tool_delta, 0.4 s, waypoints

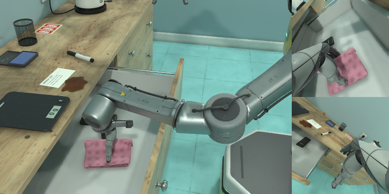R 93 371 1197, 0 100 0, -97 0 22, 104, tips 9 -10 133, 25 112 135, 7 113 135, -11 113 131. L -125 740 752, 0 99 -15, 5 -15 -99, 82, tips 11 -3 135, 24 -100 137, 7 -104 135, -11 -111 132. Camera 767, 0 57 82, 100 1 0

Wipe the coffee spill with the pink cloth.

R500500500500500500500 L501501503501501500484t500487500i500505500m500505500r500501500
